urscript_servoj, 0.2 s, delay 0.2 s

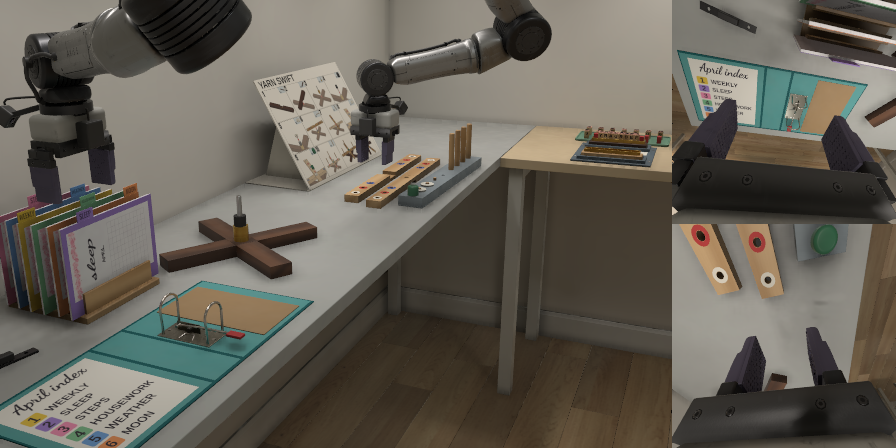R joints -29 37 -19 120 20 -79 124, 189 -290 126, 0 0 -100, -100 3 0, 47. L joints -12 61 -11 112 54 -81 25, 330 448 239, 0 0 -100, 0 -100 0, 94. Torso joints 752. Base. Camera -456 1215 518, 42 -85 -32, -90 -44 -2
servoj([-0.5039, 0.6390, -0.3295, 2.1029, 0.3493, -1.3872, 2.1644]) # right
rq_move(127) # right
servoj([-0.2104, 1.0713, -0.1938, 1.9610, 0.9506, -1.4054, 0.4388]) # left
rq_move(0) # left
set_torso([0.752])
set_base([0.000, 0.000, 0.0000])

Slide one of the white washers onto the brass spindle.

servoj([-0.7239, 0.8277, -0.1530, 2.0341, 0.5149, -1.1214, 2.0947]) # right
servoj([-0.2102, 1.0718, -0.1937, 1.9622, 0.9500, -1.4064, 0.4400]) # left
set_base([0.000, 0.000, -0.0002])
